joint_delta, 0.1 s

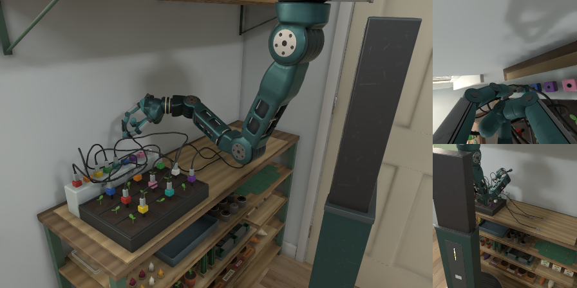R joints 15 15 99 74 -50 129, 623 41 1083, 61 54 -58, -58 -19 -79, 14, tips 0 -1 150, -19 -11 99, -20 11 153. Torso joints 774. Base. Camera -101 779 1476, 41 -82 -41, -89 -46 3

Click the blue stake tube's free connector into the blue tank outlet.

R504511394562513522499t500515489i500500500m529485483 B500500500
